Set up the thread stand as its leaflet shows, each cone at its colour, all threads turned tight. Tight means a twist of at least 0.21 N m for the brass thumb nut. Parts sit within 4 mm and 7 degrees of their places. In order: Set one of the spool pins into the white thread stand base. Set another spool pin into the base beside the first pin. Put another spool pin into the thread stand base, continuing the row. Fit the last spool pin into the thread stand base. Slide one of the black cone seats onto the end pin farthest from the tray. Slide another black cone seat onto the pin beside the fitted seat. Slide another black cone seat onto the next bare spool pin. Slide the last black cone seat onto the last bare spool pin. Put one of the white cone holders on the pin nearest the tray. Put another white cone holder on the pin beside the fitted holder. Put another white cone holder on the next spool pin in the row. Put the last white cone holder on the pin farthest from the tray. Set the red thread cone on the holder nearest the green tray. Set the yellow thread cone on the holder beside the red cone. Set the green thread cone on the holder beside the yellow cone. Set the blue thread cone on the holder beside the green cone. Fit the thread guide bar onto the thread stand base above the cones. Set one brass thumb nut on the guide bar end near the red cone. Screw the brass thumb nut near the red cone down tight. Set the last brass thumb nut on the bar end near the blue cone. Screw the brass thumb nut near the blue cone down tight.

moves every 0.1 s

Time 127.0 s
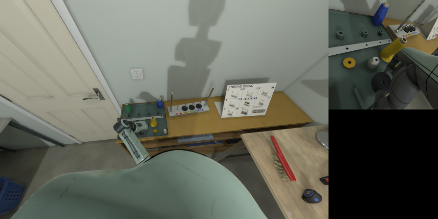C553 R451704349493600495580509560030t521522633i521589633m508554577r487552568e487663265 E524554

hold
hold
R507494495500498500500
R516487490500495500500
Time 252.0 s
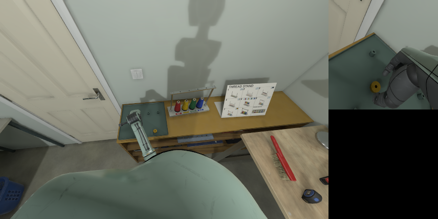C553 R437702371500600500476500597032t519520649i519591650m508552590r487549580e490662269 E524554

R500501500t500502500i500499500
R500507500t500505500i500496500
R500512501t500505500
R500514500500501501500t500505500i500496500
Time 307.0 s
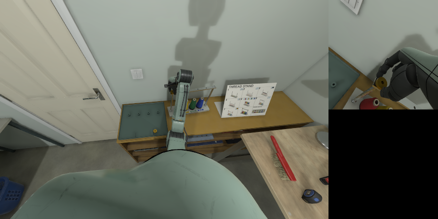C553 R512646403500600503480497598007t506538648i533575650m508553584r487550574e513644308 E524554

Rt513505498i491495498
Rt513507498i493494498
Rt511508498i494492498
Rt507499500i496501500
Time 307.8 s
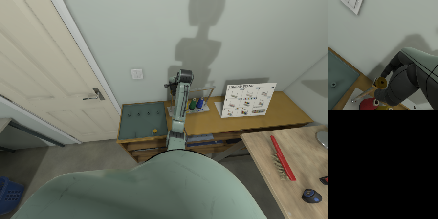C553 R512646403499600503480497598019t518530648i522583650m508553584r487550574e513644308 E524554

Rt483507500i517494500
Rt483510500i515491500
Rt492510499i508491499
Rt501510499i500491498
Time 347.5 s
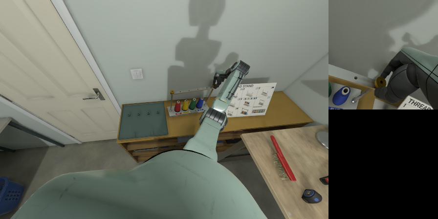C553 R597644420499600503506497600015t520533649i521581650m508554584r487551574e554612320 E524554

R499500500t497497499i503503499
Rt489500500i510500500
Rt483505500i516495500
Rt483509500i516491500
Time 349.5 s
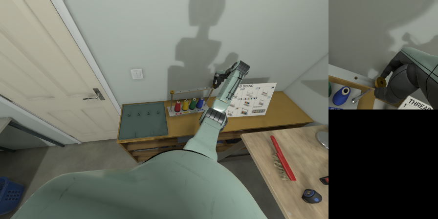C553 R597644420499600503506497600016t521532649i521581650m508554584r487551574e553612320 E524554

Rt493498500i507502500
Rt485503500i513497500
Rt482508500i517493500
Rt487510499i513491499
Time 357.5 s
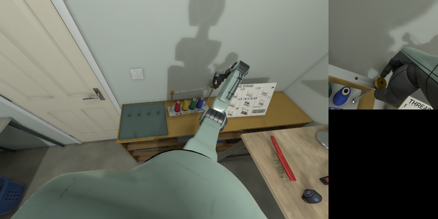C553 R597644420499600503506497600019t517530649i525583650m508554584r487551574e554612320 E524554

Rt483509499i516492499
Rt489509499i509491499
Rt499510499i501491499
Rt506510500i496490499
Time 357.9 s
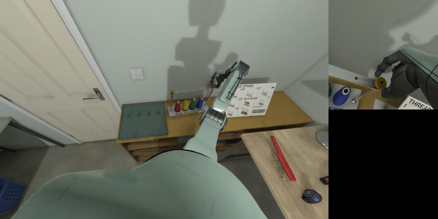C553 R597644420499600503506497600004t501540649i539574649m508554584r487551574e554612320 E524554

Rt508510499i495491498
Rt508505500i495494498
Rt509504500i495495498
Rt510504499i494495498
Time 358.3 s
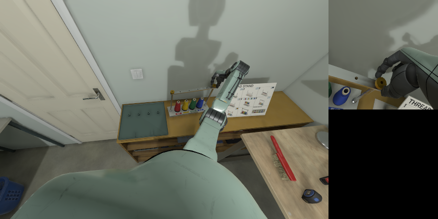C553 R597644420499600503506497600003t504541649i537573650m508554584r487551574e554612320 E524554

Rt511504499i493496498
Rt512504499i492496498
Rt513505498i491495497
Rt513507498i492494498
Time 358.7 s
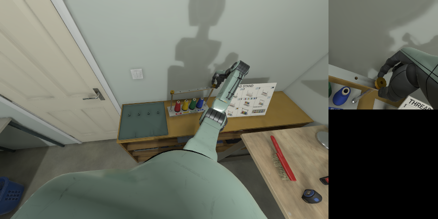C553 R597644420499600503506497600010t512536649i529578650m508554584r487551574e554612320 E524554

Rt511508498i493492498
Rt509509498
Rt503498500i497502500
Rt501496499i499504499
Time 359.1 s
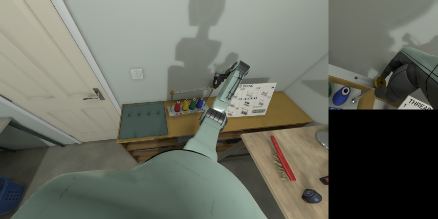C553 R597644420499600503506497600014t520534649i521580650m508554584r487551574e554612320 E524554

R499500500t499496499i501504499
Rt493498500i507502500
Rt486503500i514497500
Rt482508500i517493500
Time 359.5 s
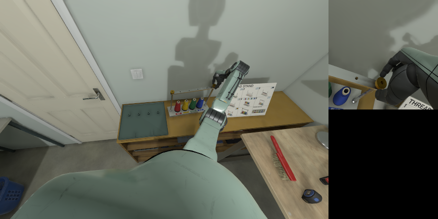C553 R597644420499600503506497600018t514531649i528583650m508554584r487551574e554612320 E524554

Rt487510500i513491500
Rt495509500i505491500
Rt504510500i498490499
Rt508510499i494490498
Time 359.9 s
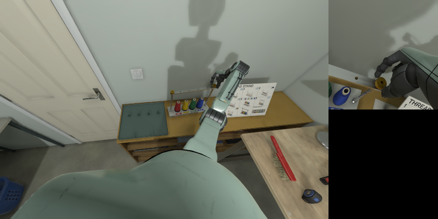C553 R597645420499600503506497600002t502541649i539572650m508554584r487551574e554612320 E524554

Rt509506499i495494498
R500500500i495495498
Rt509504499i494495498
Rt510504499i493496498
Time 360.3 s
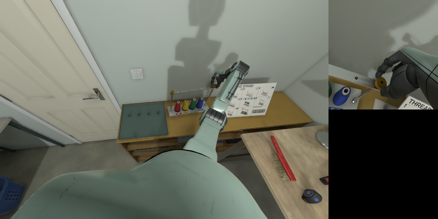C553 R597645420499600503506497600004t505540649i536573650m508554584r487551574e554612320 E524554

Rt511504499i492496498
Rt512505498i492495497
Rt512506498i492494498
Rt511508498i493493498
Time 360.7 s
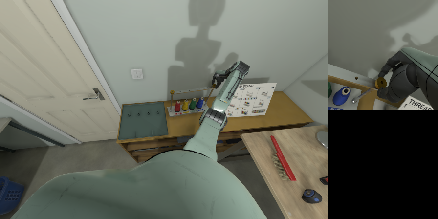C553 R597645420499600503506497600011t514535649i527578650m508554584r487551574e553612320 E524554

Rt510509498i495492498
Rt505500500i497501500
Rt502497500i498504500
Rt501496500i500504500
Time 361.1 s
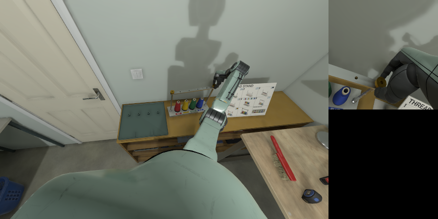C553 R597645420499600503506497600015t520533649i521581650m508554584r487551574e553612320 E524554

Rt496497499i505503499
Rt488501500i512499500
Rt482506500i516494500
Rt483509500i515491500
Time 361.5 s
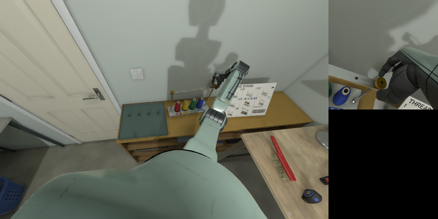C553 R597645420499600503506497600016t510532649i532582650m508554584r487551574e554612320 E524554

Rt492510499i508491499
Rt501510499i500491499
Rt507510499i495490498
Rt508506500i494493499
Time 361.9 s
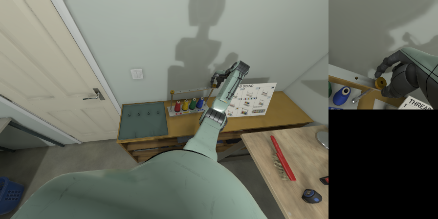C553 R597645420499600503506497600001t503542649i539572650m508554584r487551574e554612320 E524554

Rt508505500
Rt509504500i495495498
Rt510504499i494495498
Rt511504499i493496498
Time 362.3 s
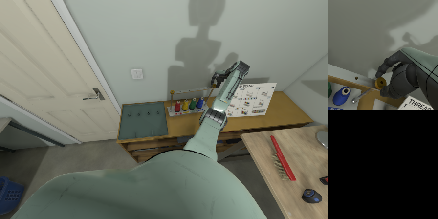C553 R597644420499600503506497600005t506540649i535574650m508554584r487551574e554612320 E524554

Rt512504498i492495497
Rt512506498i491494497
Rt512507498i492493498
Rt511508498i494492498
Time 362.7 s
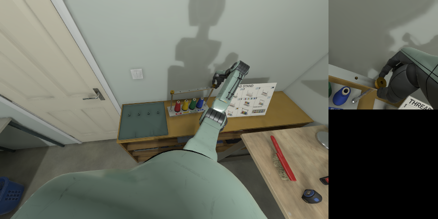C553 R597645420499600503506497600012t515535649i525579650m508554584r487551574e554612320 E524554

Rt506500500i496500500
Rt503498499i498502499
Rt502496499i499504499
Rt499497500i502503500
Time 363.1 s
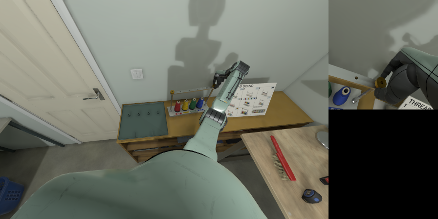C553 R597645420499600503506497600016t520532649i521581650m508554584r487551574e554612320 E524554

R500500500t491499500i508501500
Rt484504500i515496500
Rt482509500i517492500
Rt488510500i511491500
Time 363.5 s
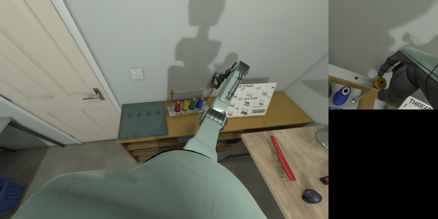C553 R597645420499600503506497600014t506534649i535580650m508554584r487551574e554612320 E524554

Rt497510500i503491500
Rt505510499i496491498
Rt508510499i494491498
Rt508505500i495494498
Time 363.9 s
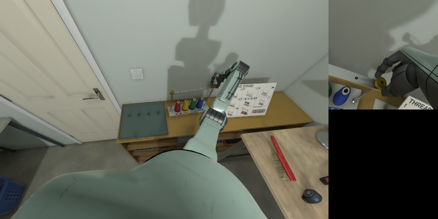C553 R597645420499600503506497600001t503543649i538572650m508554584r487551574e554612320 E524554

Rt509504500i495494498
Rt510504500i495495498
Rt511504499i494495498
Rt512504498i492495497
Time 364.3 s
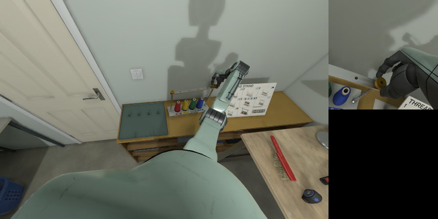C553 R597645420499600503506497600006t507539649i534575650m508554584r487551574e554612320 E524554

Rt512505498i491495498
Rt512506498i491494498
Rt511508498i493493498
Rt510509498
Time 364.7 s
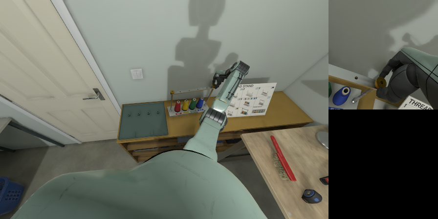C553 R597645420499600503506497600013t516535649i523579650m508554584r487551574e554612320 E524554

Rt504499499i497501499
Rt503496499i499504499
Rt500496500i500504500
Rt495498500i506502500
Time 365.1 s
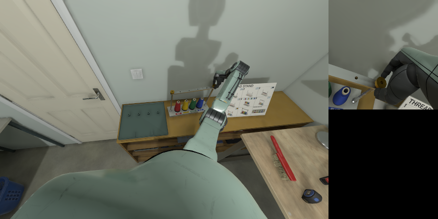C553 R597645420499600503506497600017t521531649i521582649m508554584r487551574e554612320 E524554

Rt487502500i513498500
Rt482507500i517494500
Rt484509500i514492500
Rt493510500i506491500
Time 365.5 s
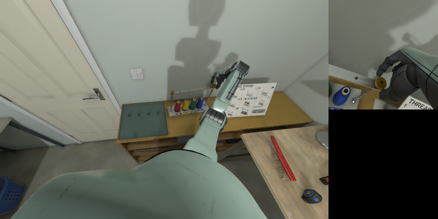C553 R597645420499600503506497600011t503535649i538578650m508554584r487551574e553612320 E524554

Rt502510499i498490499
Rt508511499i494490498
Rt509506500
Ri495494498
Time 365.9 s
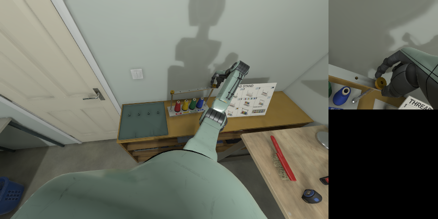C553 R597645420499600503506497600001t503542649i537572650m508554584r487551574e554612320 E524554

Rt509504500i495495498
Rt510504499i494495498
Rt512504498i493495497
Rt513504498i492495497
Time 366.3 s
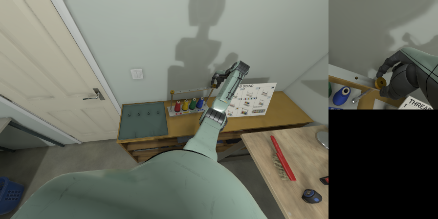C553 R597645420499600503506497600007t508538649i533576650m508554584r487551574e554612320 E524554

Rt513506498i492494498
Rt512507498i492493498
Rt510508498i494492498
Rt505500500i495500500
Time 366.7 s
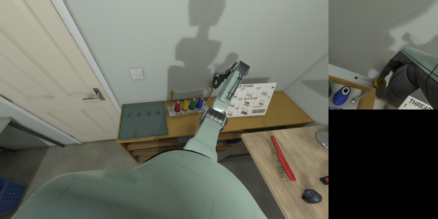C553 R597645420499600503506497600013t518534649i523579650m508554584r487551574e553612320 E524554

Rt503497500i498503500
Rt501496500i499505500
Rt498497499i504503499
Rt490500499i511500499
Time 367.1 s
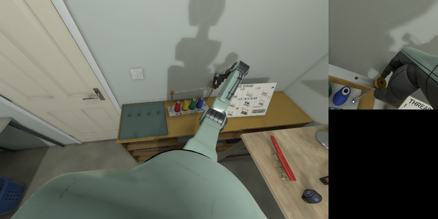C553 R597645420499600503506497600019t520531649i521583650m508554584r487551574e554612320 E524554

Rt483505500i516495500
Rt483509500i516492500
Rt489510500i509491500
Rt499510499i501491499
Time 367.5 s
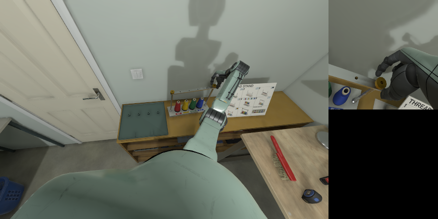C553 R597645420499600503506497600008t501537649i540576650m508554584r487551574e554612320 E524554

Rt506510499i495490498
Rt508509499i494491498
Rt508505500i495494499
Rt509504500
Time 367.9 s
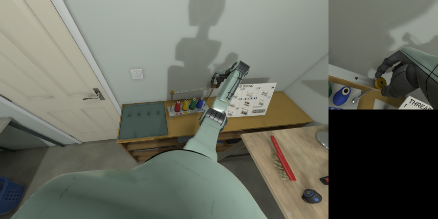C553 R597645420499600503506497600002t503542648i537572650m508554584r487551574e554612320 E524554

Rt510504500i494495498
Rt511504499i493495497
Rt512504498i492495497
Rt513505498i492495498
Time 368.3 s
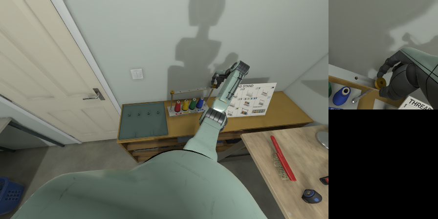C553 R597645420499600503506497600008t509537649i531577650m508554584r487551574e554612320 E524554

Rt512506498i492494498
Rt511508498i493493498
Rt509509498
Rt504498500i497502500
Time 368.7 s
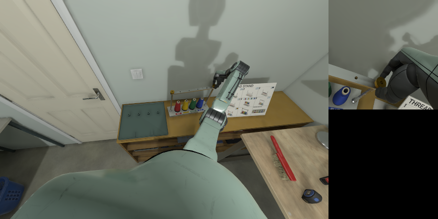C553 R597645420499600503506497600013t519534649i522579650m508554584r487551574e554612320 E524554

Rt502496500i499505500
R499500500t499496500i501504500
Rt493498500i507502500
Rt485503500i514497500
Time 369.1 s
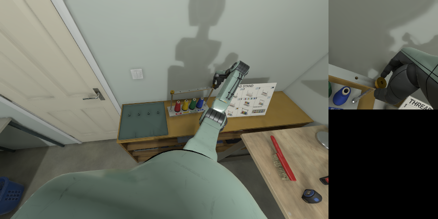C553 R597645420499600503506497600019t519530649i523583650m508554584r487551574e554612320 E524554

Rt482508500i517493500
Rt487510499i513491499
Rt496510499i505491499
Rt504510499i497490498
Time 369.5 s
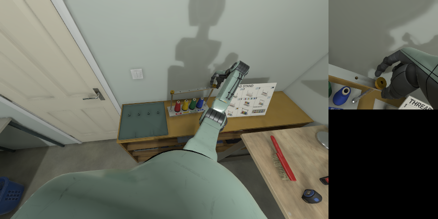C553 R597645420499600503506497600005t501539649i540575650m508554584r487551574e553612320 E524554

Rt507510499i494490498
Rt508506500i495493499
Rt508505500i495495499
Rt509504500i494495498
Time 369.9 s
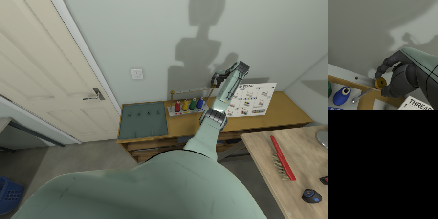C553 R597645420499600503506497600003t504541649i537572650m508554584r487551574e554612320 E524554

Rt510504499i493496498
Rt512504498i493496497
Rt513505498i492495498
Rt513506498i492494498
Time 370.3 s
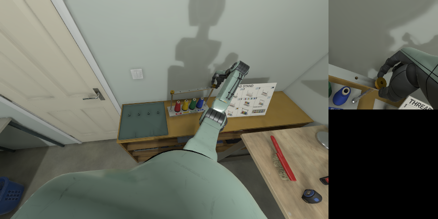C553 R597645420499600503506497600010t511536649i530577650m508554584r487551574e554612320 E524554

Rt512508498i493493498
Ri495492498
Rt504500499i496501499
Rt502497500i498504500
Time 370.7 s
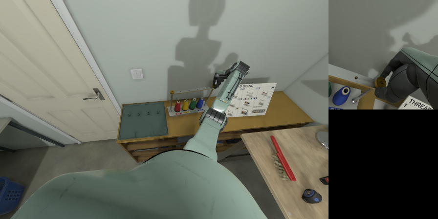C553 R597645420499600503506497600014t520534649i521579650m508554584r487551574e553612320 E524554

Rt501496500i499505500
Rt496497500i504503500
Rt489501500i512499500
Rt483506500i517494500
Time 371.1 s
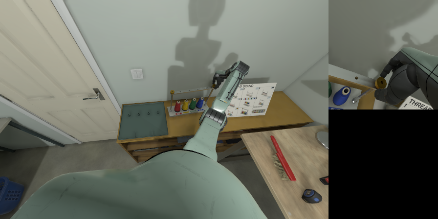C553 R597645420499600503506497600019t516530649i525583650m508554584r487551574e554612320 E524554

Rt484509500i516491500
Rt491509499i508491499
Rt501510499i500491499
Rt507511499i495490498
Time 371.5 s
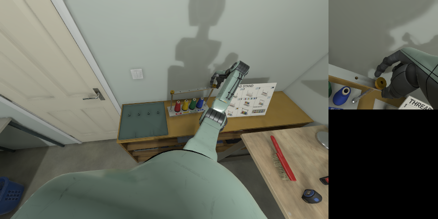C553 R597645420499600503506497600004t502540649i540573650m508554584r487551574e554612320 E524554

Rt508507500i494493499
Rt508505500
Rt509505500i495495498
Rt510504499i494495497
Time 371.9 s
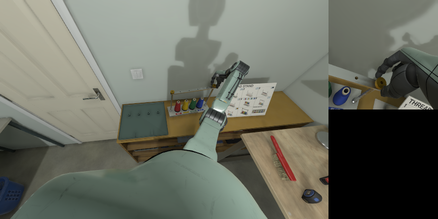C553 R597645420499600503506497600004t505540649i536573650m508554584r487551574e554612320 E524554

Rt511504498i493495497
Rt512505498i492495498
Rt512506498i491494498
Rt512507498i492494498
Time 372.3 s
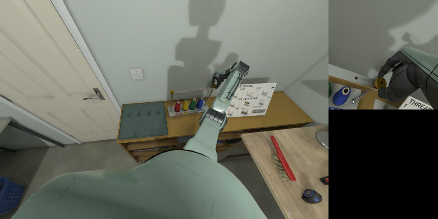C553 R597645420499600503506497600011t512536649i528578650m508554584r487551574e553612320 E524554

Rt511508498i494493498
Rt506500500i496501500
Rt503498500i497503500
Rt502496500i499505500
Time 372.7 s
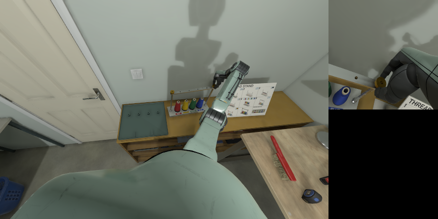C553 R597645420499600503506497600015t520533649i521581650m508554584r487551574e553612320 E524554

Rt499497499i502503499
Rt491499500i509501500
Rt484504500i515496500
Rt482508500i517492500
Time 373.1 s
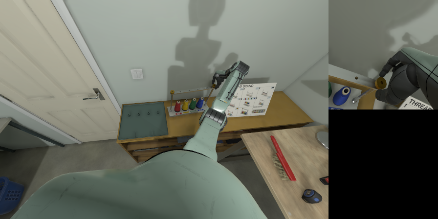C553 R597645420499600503506497600018t512531649i529583650m508554584r487551574e553612320 E524554

Rt488510500i511491500
Rt497510499i503491499
Rt505511499i496490498
Rt508510499i494490498
